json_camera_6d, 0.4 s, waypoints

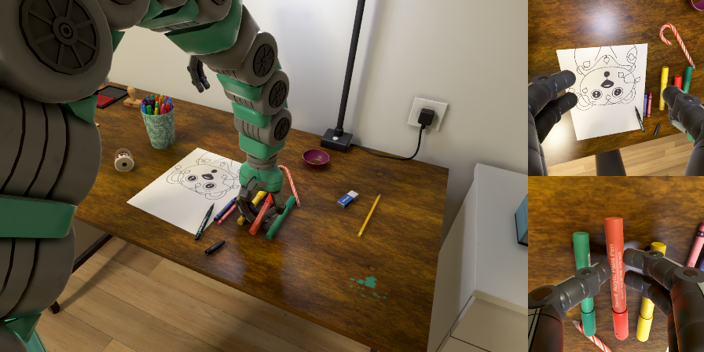R -8 89 811, -3 79 61, -93 -24 28, 8, tips 0 -12 144, 12 13 145, -12 13 145. L -117 -223 901, 16 83 53, 81 19 -55, 82, tips 0 54 146, 12 -45 147, -12 -45 147. Camera 598, 2 -79 -61
{"right": {"position": [-0.008, 0.089, 0.811], "rotation": [-0.367, 0.563, -0.741, -0.930, -0.243, 0.276], "gripper": 0.008, "thumb": [0.000, -0.012, 0.144], "index": [0.012, 0.013, 0.145], "middle": [-0.012, 0.013, 0.145]}, "left": {"position": [-0.117, -0.223, 0.901], "rotation": [0.562, -0.521, 0.643, 0.811, 0.193, -0.552], "gripper": 0.082, "thumb": [0.000, 0.054, 0.146], "index": [0.012, -0.045, 0.147], "middle": [-0.012, -0.045, 0.147]}}

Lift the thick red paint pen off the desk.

{"right": {"position": [-0.016, 0.032, 0.783], "rotation": [-0.367, 0.562, -0.741, -0.927, -0.286, 0.242], "gripper": 0.000, "thumb": [0.000, 0.015, 0.127], "index": [0.012, -0.011, 0.134], "middle": [-0.012, -0.010, 0.134]}, "left": {"position": [-0.076, -0.163, 0.837], "rotation": [0.433, -0.560, 0.707, 0.845, -0.021, -0.535], "gripper": 0.051, "thumb": [0.000, 0.040, 0.146], "index": [0.012, -0.027, 0.147], "middle": [-0.012, -0.027, 0.147]}}
